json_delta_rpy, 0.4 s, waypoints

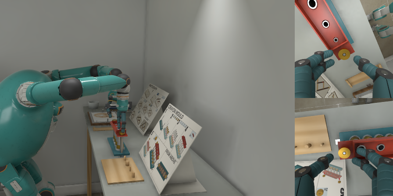R 492 -304 963, 1 1 -100, 0 100 1, 45, tips 0 -31 146, 12 36 147, -12 25 146. L 481 -78 965, 0 -1 -100, -86 51 0, 42, tips 0 30 146, 12 -31 146, -12 -28 147. Camera 304 -1698 1392, 21 96 -19, 98 -21 4

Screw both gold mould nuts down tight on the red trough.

{"right": {"position": {"x": 1.2, "y": 0.4, "z": 0.4}, "rotation": {"roll": -0.4, "pitch": -0.2, "yaw": 45.8}, "grip": 0.27, "thumb": {"thumb_x": 0.0, "thumb_y": 5.2, "thumb_z": -0.2}, "index": {"index_x": 0.0, "index_y": -10.4, "index_z": 0.0}, "middle": {"middle_x": 0.0, "middle_y": -0.1, "middle_z": 0.1}}, "left": {"position": {"x": 1.6, "y": -0.6, "z": -2.4}, "rotation": {"roll": 0.4, "pitch": 0.3, "yaw": 50.6}, "grip": 0.27, "thumb": {"thumb_x": 0.0, "thumb_y": -3.3, "thumb_z": -0.4}, "index": {"index_x": 0.0, "index_y": 5.2, "index_z": 0.2}, "middle": {"middle_x": 0.0, "middle_y": 3.9, "middle_z": -0.1}}}
